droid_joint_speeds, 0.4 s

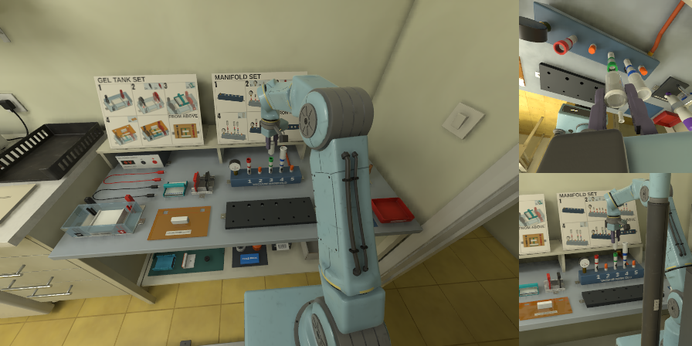R joints -6 33 6 79 -27 82 -46, 616 96 204, -1 0 -100, 58 -81 0, 26. Torso joints 445. Base. Head -4 44. Camera 22 179 636, 72 -5 -70, -7 -100 0

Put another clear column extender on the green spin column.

[0.01, 0.04, 0.00, 0.11, 0.06, -0.18, 0.07, 1.00, 0.000, 0.000, 0.000, 0.000, 0.00, 0.00]
